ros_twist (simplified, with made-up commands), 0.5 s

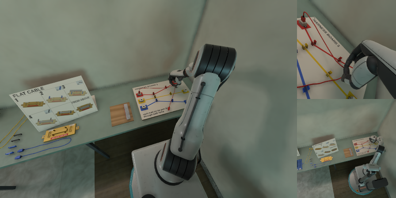R 622 -279 885, 0 0 -100, 96 29 0, 0, tips 25 57 155, 27 74 157, 9 64 89, -14 61 79, -31 59 72. Base. Camera 13 134 1580, 59 -18 -79, -29 -96 0

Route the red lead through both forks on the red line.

twist: {linear: {x: 0.054, y: -0.009, z: -0.055}, angular: {x: 0.00, y: 0.00, z: 0.05}}
gripper: {position: 0.000}
thumb: {thumb_x: 0.000, thumb_y: 0.000, thumb_z: 0.000}
index: {index_x: 0.000, index_y: 0.000, index_z: 0.000}
middle: {middle_x: 0.000, middle_y: 0.000, middle_z: 0.000}
ring: {ring_x: 0.000, ring_y: 0.000, ring_z: 0.000}
little: {little_x: 0.000, little_y: 0.000, little_z: 0.000}
cmd_vel: {linear: {x: 0.000, y: 0.000}, angular: {z: 0.000}}
